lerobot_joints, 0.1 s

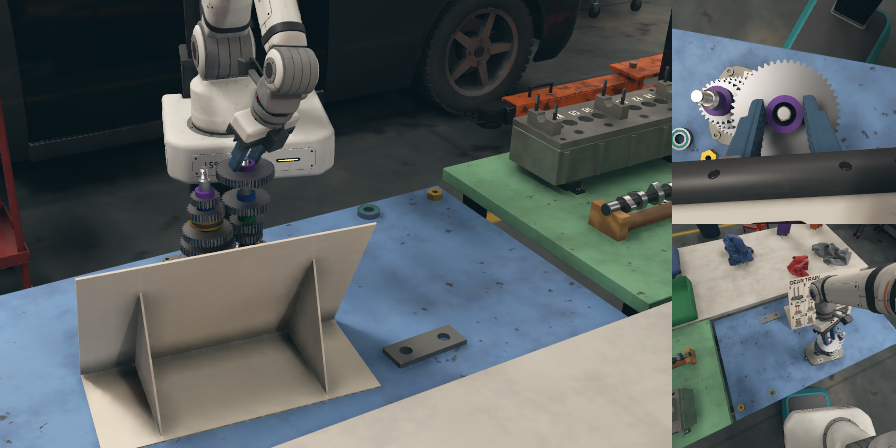R joints -8 23 112 -14 74 -19, 439 0 229, -44 -30 -85, -56 83 0, 33. Torso joints 493. Base. Camera 1887 -135 902, -86 18 -48, 19 98 2
{"j1.pos": -8.0, "j2.pos": 23.4, "j3.pos": 111.8, "j4.pos": -14.1, "j5.pos": 74.4, "j6.pos": -18.6, "grip.pos": 30, "t1.pos": 492.9, "forward.pos": 0.0, "left.pos": 0.0, "turn_left.pos": 0.0}

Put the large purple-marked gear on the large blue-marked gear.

{"j1.pos": -8.0, "j2.pos": 25.1, "j3.pos": 112.5, "j4.pos": -14.3, "j5.pos": 72.1, "j6.pos": -17.9, "grip.pos": 15, "t1.pos": 493.2, "forward.pos": 0.0, "left.pos": 0.0, "turn_left.pos": 0.0}
